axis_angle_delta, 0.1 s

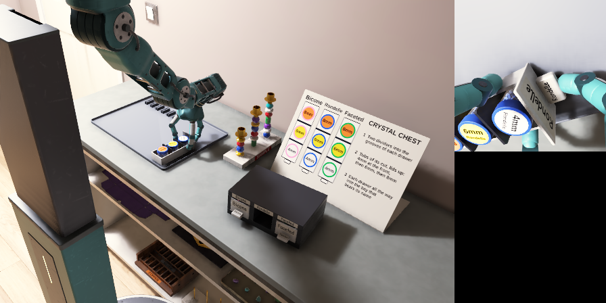R 470 169 884, -20 1 -98, 45 -89 -10, 63, tips 0 -40 153, 35 20 153, -34 20 154. Base. Camera -410 -762 1728, 63 53 -57, 66 -75 3

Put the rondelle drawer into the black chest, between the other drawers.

position: 0.1 0.0 2.1; rotation: 0.92 -0.38 -0.11 0.1; gripper: 4.9; thumb: 0.0 1.6 -0.4; index: -1.3 -0.8 -0.3; middle: 1.9 -1.1 -0.6
base: 0.0 0.0 0.0
